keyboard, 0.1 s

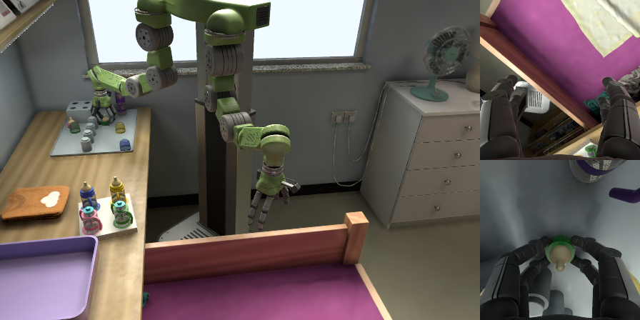R -679 958 1834, 0 100 0, 99 0 -16, 31, tips 19 -22 147, 18 24 147, -18 23 147, -18 -23 147. L 113 782 929, 0 100 0, -58 0 -81, 126, tips 18 74 147, 18 -74 147, -18 -74 147, -18 74 147. Base. Camera 977, 2 54 84, 100 -3 0

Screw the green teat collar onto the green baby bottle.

R> r3 x15
